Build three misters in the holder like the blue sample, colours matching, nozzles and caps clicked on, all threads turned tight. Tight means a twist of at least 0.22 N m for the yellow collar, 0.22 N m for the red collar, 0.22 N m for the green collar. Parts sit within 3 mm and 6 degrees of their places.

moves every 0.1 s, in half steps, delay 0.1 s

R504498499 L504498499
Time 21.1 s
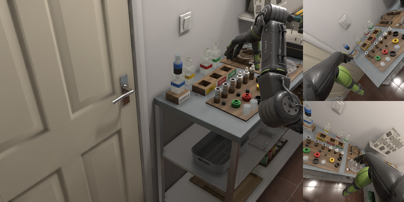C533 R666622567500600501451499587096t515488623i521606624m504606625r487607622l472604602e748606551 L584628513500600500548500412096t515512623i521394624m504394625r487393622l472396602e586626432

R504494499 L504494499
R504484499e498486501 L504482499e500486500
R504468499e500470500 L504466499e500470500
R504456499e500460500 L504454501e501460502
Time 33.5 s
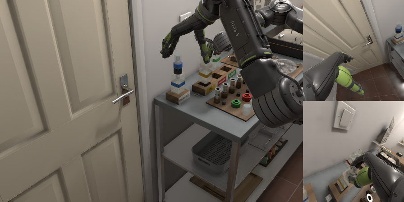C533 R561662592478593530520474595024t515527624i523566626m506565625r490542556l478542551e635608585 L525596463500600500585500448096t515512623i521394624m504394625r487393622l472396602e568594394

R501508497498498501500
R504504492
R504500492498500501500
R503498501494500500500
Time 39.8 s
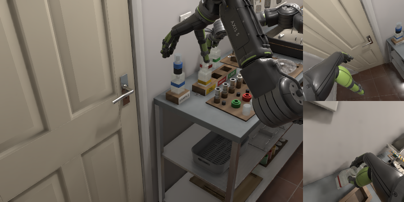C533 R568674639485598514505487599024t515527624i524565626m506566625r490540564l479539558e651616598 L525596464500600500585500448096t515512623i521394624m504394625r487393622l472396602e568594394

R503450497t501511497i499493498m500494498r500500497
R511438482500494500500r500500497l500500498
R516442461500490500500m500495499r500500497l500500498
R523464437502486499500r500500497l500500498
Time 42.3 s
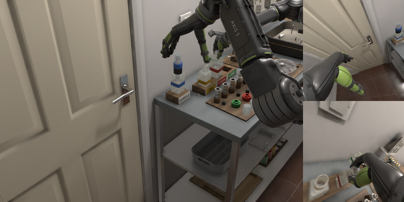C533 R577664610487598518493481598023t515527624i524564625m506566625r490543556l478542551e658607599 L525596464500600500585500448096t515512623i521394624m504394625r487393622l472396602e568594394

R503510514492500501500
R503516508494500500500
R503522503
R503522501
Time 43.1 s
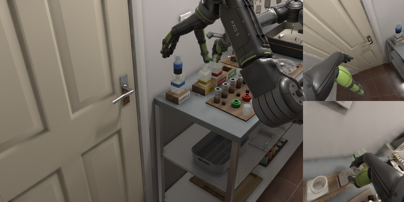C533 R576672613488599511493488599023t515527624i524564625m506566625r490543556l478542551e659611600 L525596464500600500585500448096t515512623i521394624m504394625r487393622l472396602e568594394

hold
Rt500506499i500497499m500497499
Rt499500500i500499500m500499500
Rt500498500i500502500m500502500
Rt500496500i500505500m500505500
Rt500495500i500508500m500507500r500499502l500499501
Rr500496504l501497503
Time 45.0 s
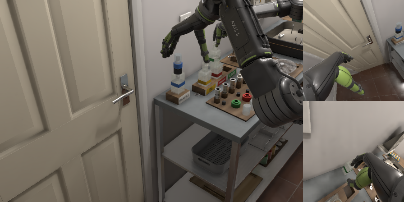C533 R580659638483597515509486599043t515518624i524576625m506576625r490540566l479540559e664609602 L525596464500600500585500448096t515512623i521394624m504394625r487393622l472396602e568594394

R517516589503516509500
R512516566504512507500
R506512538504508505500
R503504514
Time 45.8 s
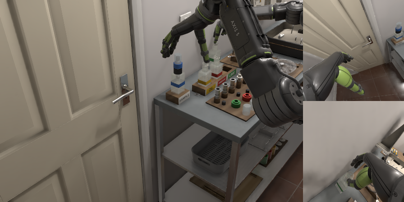C533 R583664660478596520523485596043t515518624i524576625m506576625r490540566l479540559e662614602 L526596464500600500585500448096t515512623i521394624m504394625r487393622l472396602e568594394

hold
hold
R501498497
R501496496
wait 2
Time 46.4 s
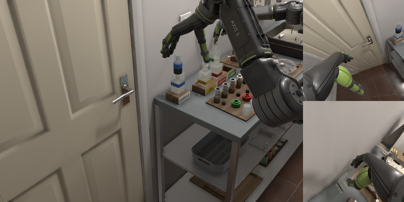C533 R583664659478596520523485596043t515518624i524576625m506576625r490540566l479540559e662614602 L525596464500600500585500448096t515512623i521394624m504394625r487393622l472396602e568594394

R502498499
hold
R504510499t500503500i500498500m500498500
R506528498t500508499i499496499m500496499r500500498l500500499
R506540498t500503500i500498500m500499500r499500500l500499500
R506540498t500499500m500499500r500500501
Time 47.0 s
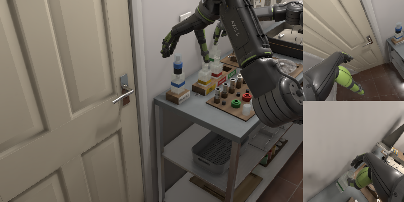C533 R583667659478596520523485596039t515520624i524574625m506575625r490540566l479540559e662615602 L526596464500600500585500448096t515512623i521394624m504394625r487393622l472396602e568594394

R504530499r500500501
hold
hold
hold
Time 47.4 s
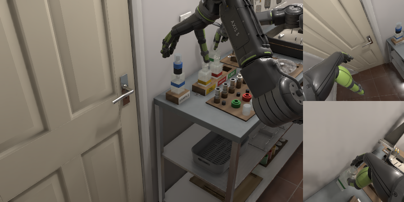C533 R583674659478596520523485596039t515520624i524573625m506574625r490540566l479539559e661618602 L525596464500600499585500448096t515512623i521394624m504394625r487393622l472396602e568594394

Rt500502500i500498500m500499500
R502498499t501507499i499496499m500497499r500500498l500501499
R502500499t500502500i500499500m500499500r499500500l500501500
Rt500505500i500497500m500497500r500500499l500500499
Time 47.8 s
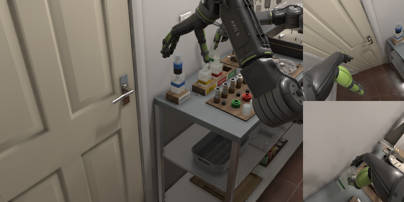C533 R583673659478596520523485596033t515523624i523571625m506572625r490540565l479539559e661618602 L526596464500600500585500448096t515512623i521394624m504394625r487393622l472396602e568594394

Rt499500500i500500501m500500501r500500501l500500501
Rt500505499i500497499m500497499r500500499l501500499
Rt500503500i500495500m500495500r500500501l501500501
Ri500495500
Rt500497501i500499501
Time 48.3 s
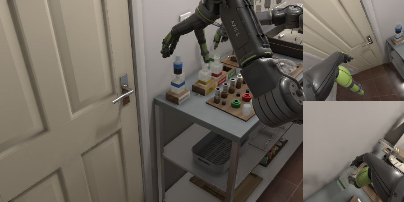C533 R583674659478596520523485596027t515526624i524568625m506568625r490540565l479539559e661618602 L526596464500600500585500448096t515512623i521394624m504394625r487393622l472396602e568594394

Rt500499500i500499500m501500500
Rt500505499i500498499m500499499r500500499l500500499
Rt501510498i499495498m500497498r500500497l500500497
Rt501511497i499494498m500495498
R502494499t501510498r500500497
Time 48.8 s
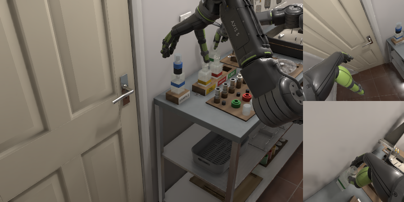C533 R583674659478596520523485596025t515527624i524566625m506567625r490540565l479539558e661618602 L525596464500600500585500448096t515512623i521394624m504394625r487393622l472396602e568594394

R502474499r500500497l501501498
R503452497l501501498
R506440487r500500497l501501498
R511440475r500500497l500500498
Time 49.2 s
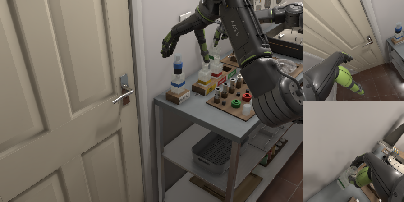C533 R583669659478596520523485596024t515527624i524566625m507566624r490540561l479540555e662616602 L525596464500600499585500448096t515512623i521394624m504394625r487393622l472396602e568594394

R518460454e520470504
R525486437500502500500r500501497l500500498e529478505
R528498427502502499500e530492507
R528502427504500499500
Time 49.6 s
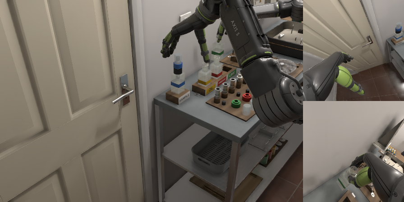C533 R587661650478595520524485596024t515527624i524566625m507566624r490540559l479540553e668610603 L526596464500600500585500448096t515512623i521394624m504394625r487393622l472396602e568594394

R526500426510500499500r500501499l500501499
R524502428513500500500
R519502439513500500500
R514502455511500501500t500510498r499501499l500501499
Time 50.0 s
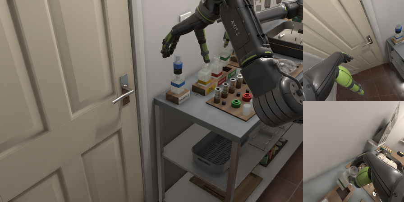C533 R592661635478594527524478595024t515527624i524566625m507566624r490541557l478541552e673610604 L526596464500600499585500448096t515512623i521394624m504394625r487393622l472396602e568594394

R509500476
R506500492
hold
hold
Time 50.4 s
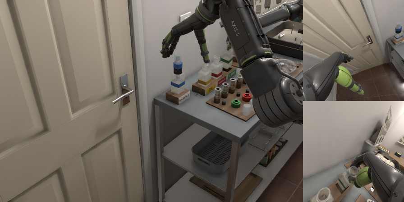C533 R594661629478592532524474593024t515527624i524566625m507566624r490542556l478542551e673610604 L525596464500600500585500448096t515512623i521394624m504394625r487393622l472396602e568594394

hold
R500502500495504497500
R498508501490508497500
R499508498
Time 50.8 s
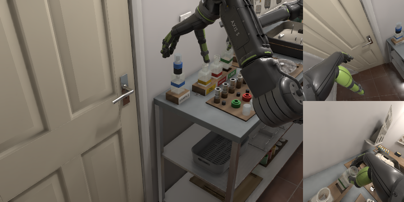C533 R594662629479593530525475594024t514527624i524566625m507566624r490542556l478542551e673610604 L526596464500600500585500448096t515512623i521394624m504394625r487393622l472396602e568594394

R501504496498502501500
R502502493
R504500492498500501500
R503498501494500500500
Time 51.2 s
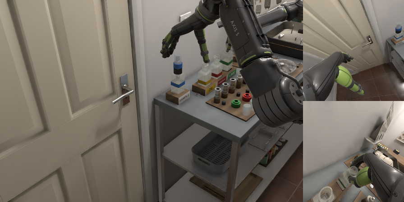C533 R593664628480594528527478594024t514527624i524566625m507566624r490542556l478542551e671610604 L525596464500600500585500448096t515512623i521394624m504394625r487393622l472396602e568594394

R501498510487500500500
R501502516485500501500t502510497r500501500
R502506518487500500500
R502512512
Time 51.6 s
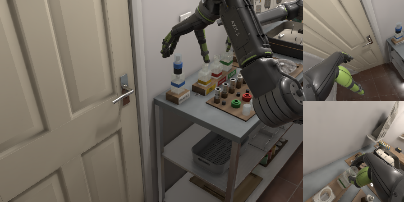C533 R593664630480596521527485595024t514527624i524566625m507566624r490542556l478542551e672611604 L525596464500600500585500448096t515512623i521394624m504394625r487393622l472396602e568594394

R503518508496500499500
R501522504
R502522499
R503516497
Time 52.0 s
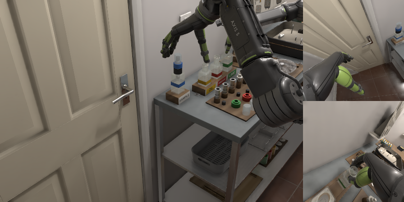C533 R593669632481597516527489596024t515527624i524566625m507566624r490543556l478542551e672612605 L525596464500600500585500448096t515512623i521394624m504394625r487393622l472396602e568594394

R503510497
R502504499
hold
R502498499
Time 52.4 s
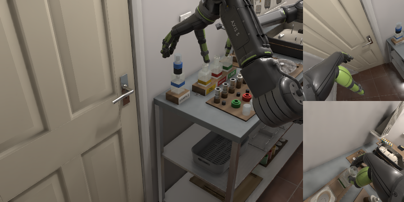C533 R594672632481597517527489596024t515527624i524566625m507566624r490543556l478542551e672614605 L526596464500600500585500448096t515512623i521394624m504394625r487393622l472396602e568594394

hold
Rt501508498i500496499m499497499
Rt500503500i500499500m500499500
Rt500499500i500501500m500501500
Rt500497500i500503500m501503500
Rt500496500i500504500m500504500
hold
